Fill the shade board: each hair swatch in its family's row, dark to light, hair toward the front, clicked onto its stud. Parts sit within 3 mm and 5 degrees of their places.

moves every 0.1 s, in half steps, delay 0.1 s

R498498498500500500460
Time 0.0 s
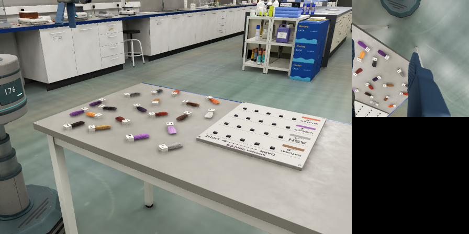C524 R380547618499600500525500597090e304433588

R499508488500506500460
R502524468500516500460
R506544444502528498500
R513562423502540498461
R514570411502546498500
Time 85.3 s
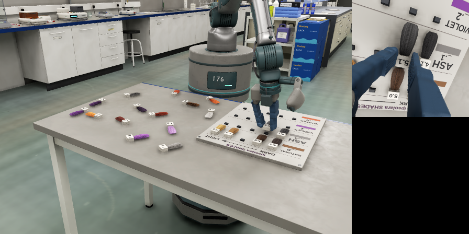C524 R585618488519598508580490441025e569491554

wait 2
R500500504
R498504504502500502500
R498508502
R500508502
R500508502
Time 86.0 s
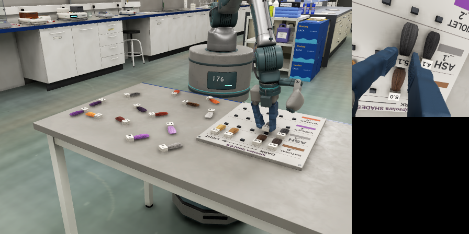C524 R585620488518598509580491441025e569492553

R500508502
R498508502
R498508502
R498510504
R498510504
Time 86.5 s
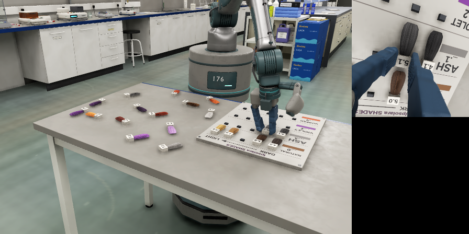C524 R585623488518598509580491441025e569494552

R498514504
R498518504
R498522504
R498498502
hold
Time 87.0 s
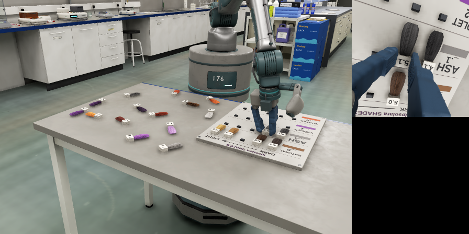C524 R585623488517598509580491441025e569495552

hold
hold
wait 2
R498494504
R498492504
R498490504
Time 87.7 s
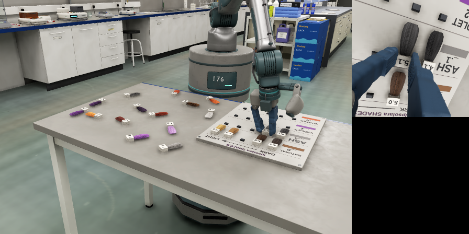C524 R585623488518598509580491441025e569494552

hold
hold
R498492504500502502510
hold
hold
R498496504
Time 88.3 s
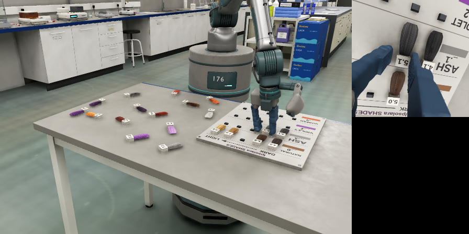C524 R585622488517598509580491441035e569493553

hold
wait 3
R496476504
R493454507
R478444518
R460452534500502500500
